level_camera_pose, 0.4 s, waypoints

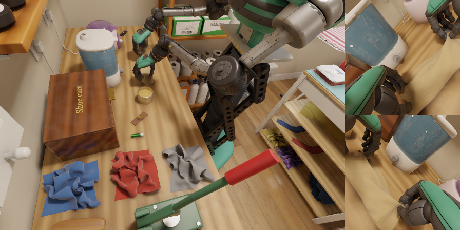R -123 569 896, 1 100 1, -85 1 -53, 0, tips 16 46 121, 21 57 126, 4 54 124, -12 50 122, -28 52 109. L -85 572 711, 0 100 0, 99 0 -10, 35, tips 15 -22 124, 21 -72 125, 4 -72 125, -12 -71 122, -28 -73 109. Base. Camera 614, 7 78 63, 100 -10 0
R469642474501600501415501447000t500500500i500500500m500500500r500500500l500500500 L479643428500600500599500490035t500500500i500500500m500500500r500500500l500500500 B500500500

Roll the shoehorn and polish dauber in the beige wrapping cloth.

Rt502517492i499483494m500494497 L478645428500600500599500490035l500499500
